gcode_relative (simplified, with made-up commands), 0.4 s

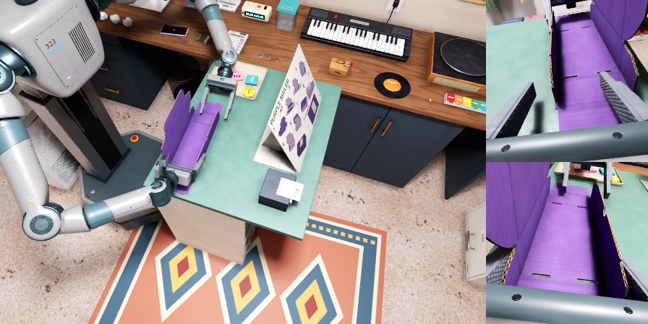R 510 -8 23, -14 90 -41, 99 16 0, 119. L 512 210 29, 15 -90 -41, -99 -16 -1, 100. Base. Camera 982 -524 1101, -21 46 -86, 91 42 1

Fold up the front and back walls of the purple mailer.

T1 G91 G1 X0.0 Y0.0 Z0.0 A0.0 B0.0 C0.0 S113.3
T2 G91 G1 X-30.4 Y7.7 Z-2.3 A4.6 B0.6 C0.0 S127.5
